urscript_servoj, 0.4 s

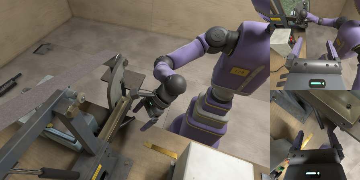R joints 64 49 -34 96 -151 105 61, 464 -339 165, 44 -47 -77, -73 -68 0, 68. L joints 77 45 -21 86 -41 90 -41, 348 122 369, -16 -98 -15, -99 16 -4, 68. Torso joints 310. Camera 705 -243 649, -57 -26 -78, -39 92 -3
servoj([1.1174, 0.8609, -0.5932, 1.6735, -2.6367, 1.8386, 1.0688]) # right
rq_move(1) # right
servoj([1.3373, 0.7770, -0.3642, 1.5079, -0.7183, 1.5757, -0.7071]) # left
rq_move(0) # left
set_torso([0.310])

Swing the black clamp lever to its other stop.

servoj([1.1648, 0.8686, -0.7297, 1.5056, -2.6105, 1.6607, 1.0829]) # right
servoj([1.3323, 0.7774, -0.3639, 1.5087, -0.7186, 1.5755, -0.7106]) # left
set_torso([0.311])
